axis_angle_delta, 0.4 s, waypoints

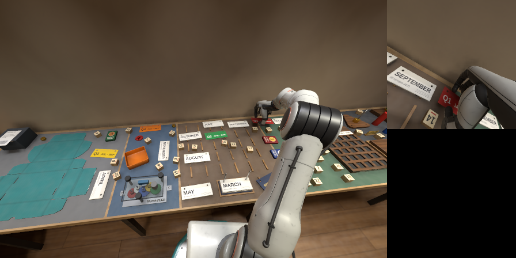R 775 -248 800, 1 1 -100, 100 4 1, 29, tips 23 32 157, 23 101 160, 9 64 89, -14 61 80, -31 59 73. Base. Camera 24 158 1433, 72 3 -70, 3 -100 0

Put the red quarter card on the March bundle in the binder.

position: -4.3 0.2 7.3; rotation: -0.08 0.18 0.98 0.9; gripper: 1.4; thumb: 0.0 0.7 -0.2; index: 0.1 -0.6 -0.2; middle: 0.0 0.0 0.0; ring: 0.0 0.0 0.0; little: 0.1 0.0 0.0
base: 0.0 0.0 0.0
